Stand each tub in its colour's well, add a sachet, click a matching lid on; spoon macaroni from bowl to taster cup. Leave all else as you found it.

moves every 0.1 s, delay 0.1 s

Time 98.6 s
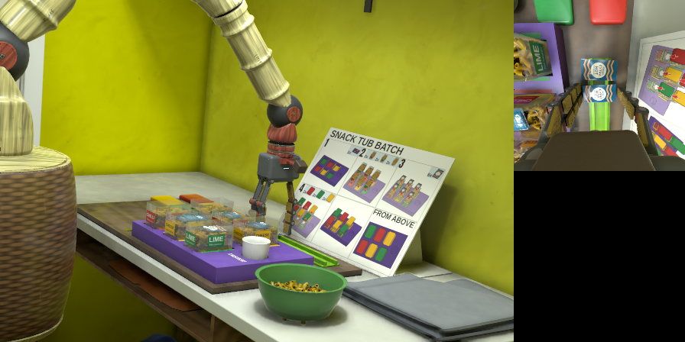C511 R522626735499600500580500559077e458481698

R499497499
R499496499500500500480
R499496499500500500480
R499495499
R500495499500500500491
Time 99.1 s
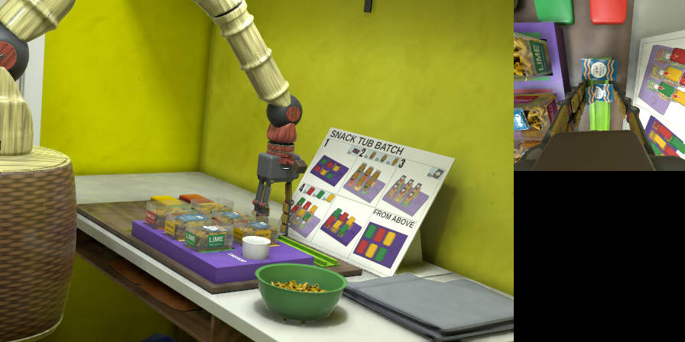C511 R522625735500600501580500559053e458480698

R500494499
R499495499
R499495499
R499495499500500500460
R500495499500500500460
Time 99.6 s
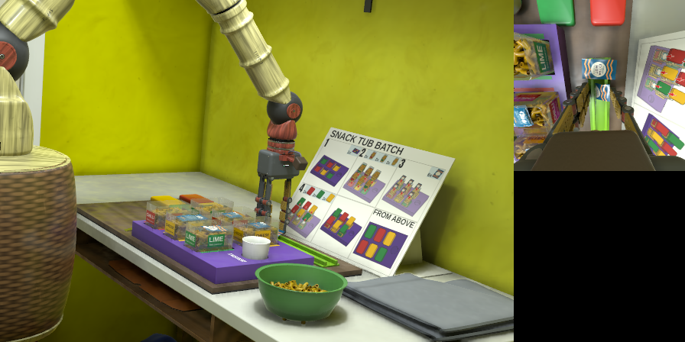C511 R522624735500600500580500559044e457479698

R500496499500500500460
R499497499
R499497499
hold
hold
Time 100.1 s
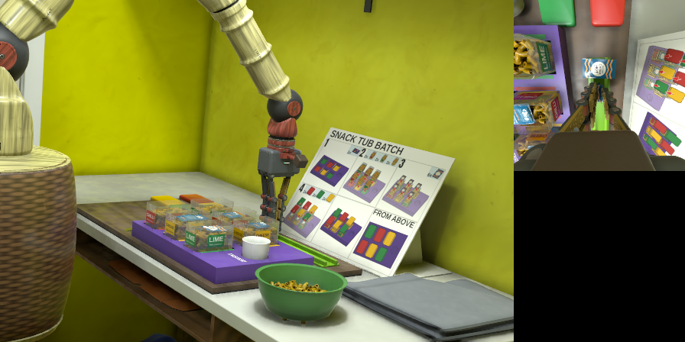C511 R522622735500600500580500559009e457478698

hold
hold
hold
hold
hold
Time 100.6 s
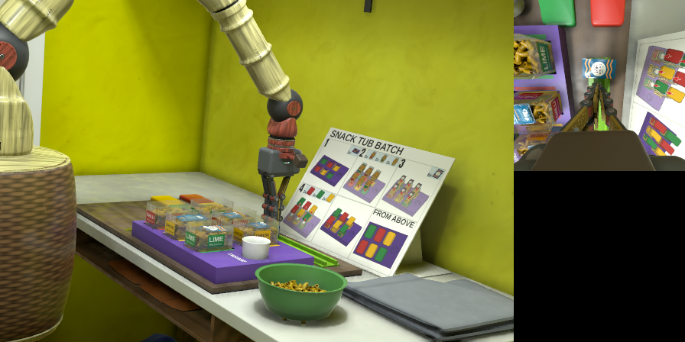C511 R522622735500600500580500559002e457478698

R499487499
R499474499
R499458499
R494450497
R485448495
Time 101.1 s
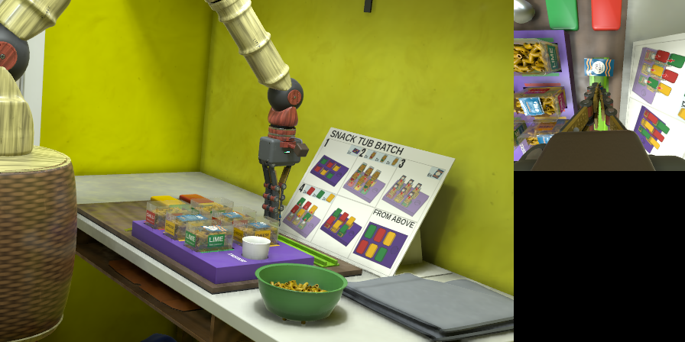C511 R522614735500600501580500559002e454472696

R474452492
R463461488
R456469486500501501500
R450481484
R448491483500501501500
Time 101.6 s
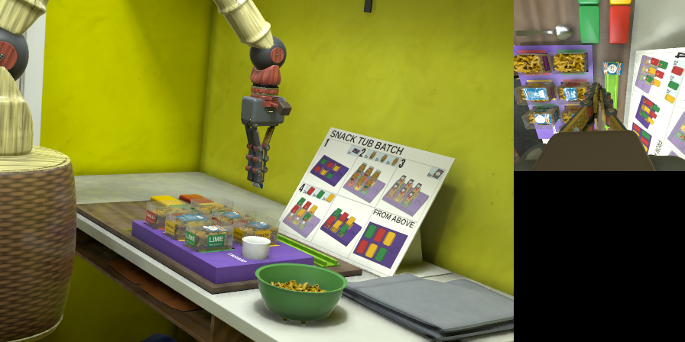C511 R508592731501600501581499559002e438454689

R446498482499501501500
R446499483
R447499483500501501500
R450499484500501501500
R460499487
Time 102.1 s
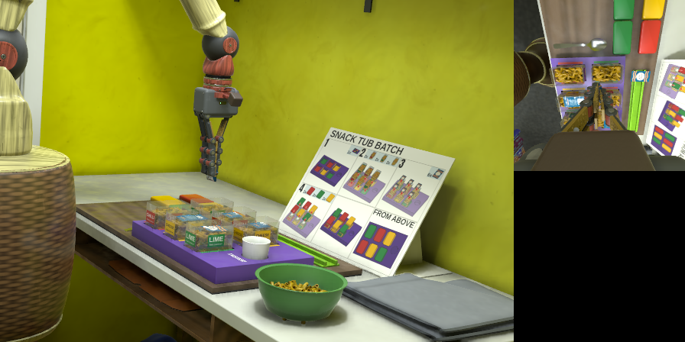C511 R481590723501600501582499558002e422443682

R472499491
R486500495500501501500
hold
hold
hold
